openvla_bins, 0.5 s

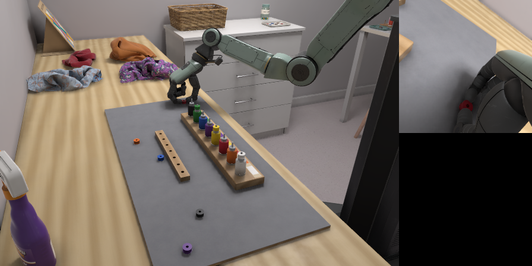R -60 -113 1246, 1 90 44, -96 13 -25, 3, tips 22 41 128, 24 73 130, 8 52 82, -13 49 74. Camera 512, 0 -88 -48

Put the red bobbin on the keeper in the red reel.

178 127 77 128 128 128 0 129 129 127 128 127 128 128 128 125 128 129 125
